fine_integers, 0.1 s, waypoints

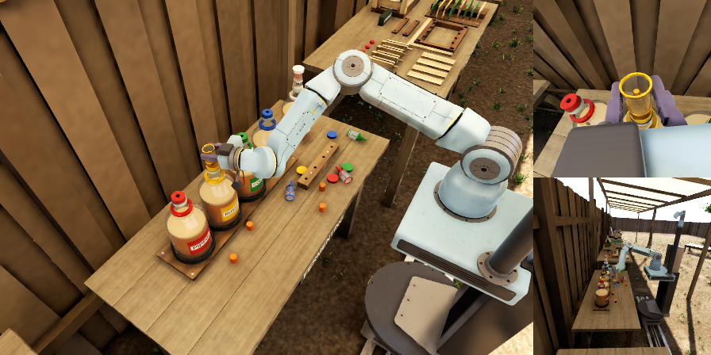R 729 326 325, 96 24 -16, 24 -97 2, 35. Base. Camera 149 845 1050, 39 -55 -74, -83 -55 -3
72894,32601,32522,-22719,-2968,-19317,3464,0,0,0

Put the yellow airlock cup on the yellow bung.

72925,32668,30559,-22815,-2928,-19103,2066,0,4,2
